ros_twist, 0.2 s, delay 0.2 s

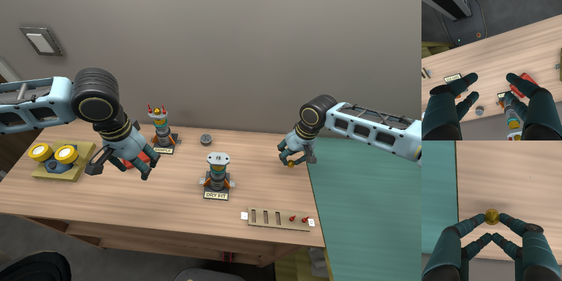R 530 -201 913, 1 0 -100, -19 98 0, 19, tips 18 -17 131, 19 18 131, -19 7 128, -19 -7 128. L 346 231 1056, 0 0 -100, 23 97 0, 46, tips 19 31 131, 19 -31 131, -19 -31 131, -19 31 131. Base. Camera 128 11 1482, 60 9 -79, 15 -99 0

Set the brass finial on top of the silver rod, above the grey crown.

right_twist: {linear: {x: -0.060, y: 0.138, z: 0.123}, angular: {x: 0.00, y: -0.01, z: 1.48}}
right_gripper: {position: 0.004}
right_thumb: {thumb_x: 0.000, thumb_y: 0.000, thumb_z: 0.000}
right_index: {index_x: 0.000, index_y: 0.000, index_z: 0.000}
right_middle: {middle_x: 0.000, middle_y: 0.000, middle_z: 0.000}
right_ring: {ring_x: 0.000, ring_y: 0.000, ring_z: 0.000}
left_twist: {linear: {x: 0.001, y: 0.002, z: -0.001}, angular: {x: 0.00, y: 0.00, z: 0.00}}
left_gripper: {position: 0.046}
left_thumb: {thumb_x: 0.000, thumb_y: 0.000, thumb_z: 0.000}
left_index: {index_x: 0.000, index_y: 0.000, index_z: 0.000}
left_middle: {middle_x: 0.000, middle_y: 0.000, middle_z: 0.000}
left_ring: {ring_x: 0.000, ring_y: 0.000, ring_z: 0.000}
cmd_vel: {linear: {x: 0.000, y: 0.000}, angular: {z: 0.00}}
